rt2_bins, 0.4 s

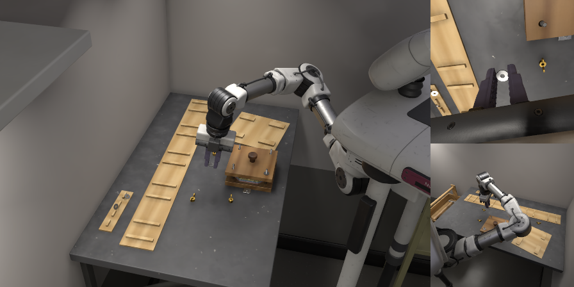R 589 250 110, 10 8 -99, -77 -63 -13, 17. Base. Camera -222 960 987, 60 -53 -60, -66 -75 1

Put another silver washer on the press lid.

0 115 77 127 128 128 130 225 128 128 128
